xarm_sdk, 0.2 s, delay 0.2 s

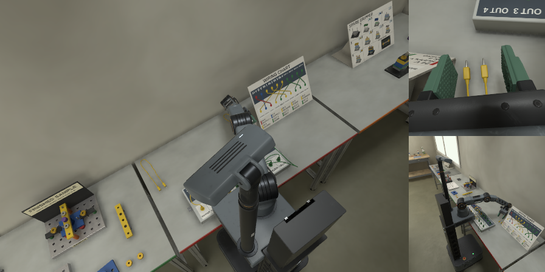R 466 -274 88, -83 -23 -51, -26 97 -2, 60. Base. Camera -242 318 1287, 55 -22 -81, -54 -83 -13
arm.set_servo_cartesian([466.5, -274.2, 87.8, -177.9, -59.3, -166.8])
arm.set_gripper_position(546)
base.move(0.0, 0.0, 0.0)

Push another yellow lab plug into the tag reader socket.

arm.set_servo_cartesian([465.1, -275.5, 72.7, -180.1, -59.4, -163.9])
base.move(0.1, 0.0, 0.0)
